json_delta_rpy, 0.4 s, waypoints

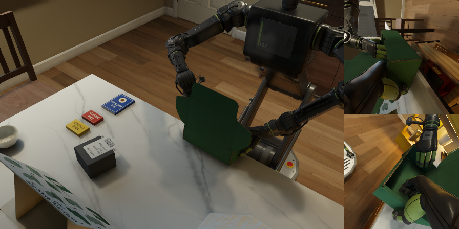R 499 -97 779, 14 -10 -98, 0 99 -10, 50, tips 15 14 124, 22 79 125, 4 79 126, -12 79 121, -28 82 109. L 524 109 786, 76 -7 -65, 8 100 -1, 4, tips 18 -42 123, 20 -61 123, 5 -61 124, -12 -61 121, -27 -61 109. Base. Camera 1386 457 1713, -61 -48 -64, -62 78 1

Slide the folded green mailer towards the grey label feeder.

{"right": {"position": {"x": -1.0, "y": -2.1, "z": 1.3}, "thumb": {"thumb_x": 0.2, "thumb_y": -0.5, "thumb_z": 0.0}, "index": {"index_x": -0.9, "index_y": -0.1, "index_z": 0.0}, "middle": {"middle_x": 0.0, "middle_y": 0.2, "middle_z": 0.0}, "ring": {"ring_x": 0.0, "ring_y": -0.5, "ring_z": 0.0}, "little": {"little_x": -0.1, "little_y": -0.5, "little_z": -0.1}}, "left": {"position": {"x": -2.0, "y": -0.5, "z": 1.8}, "rotation": {"roll": -0.2, "pitch": 0.0, "yaw": 0.0}, "grip": 0.00, "thumb": {"thumb_x": -2.0, "thumb_y": -24.5, "thumb_z": -12.0}, "index": {"index_x": 0.6, "index_y": 7.8, "index_z": -2.3}, "middle": {"middle_x": 0.2, "middle_y": 6.9, "middle_z": -2.9}, "ring": {"ring_x": 0.7, "ring_y": 2.6, "ring_z": -0.9}, "little": {"little_x": 0.0, "little_y": 0.3, "little_z": 0.2}}}
